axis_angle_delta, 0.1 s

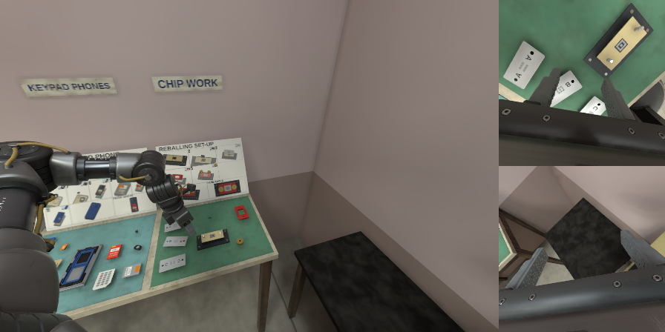R 478 -417 293, 71 25 -66, 19 -97 -16, 110. L 464 436 77, 20 -7 -98, -36 -93 0, 62. Base. Camera 133 37 608, 79 35 -50, 41 -91 0

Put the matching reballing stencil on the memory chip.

right position: 0.0 0.0 0.0
left position: -1.2 2.2 0.0; rotation: -0.10 -0.06 -0.99 19.2
base: 0.0 0.0 0.0
